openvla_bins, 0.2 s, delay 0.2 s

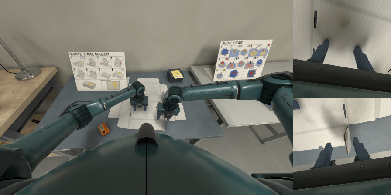R 99 121 581, -11 64 76, 99 8 8, 50. L -46 82 699, 0 64 77, 100 1 -1, 60. Base. Head 0 50. Camera 602, 0 -65 -76

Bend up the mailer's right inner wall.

161 123 136 128 128 128 116 128 128 128 128 128 128 140 128 128 128 128 128
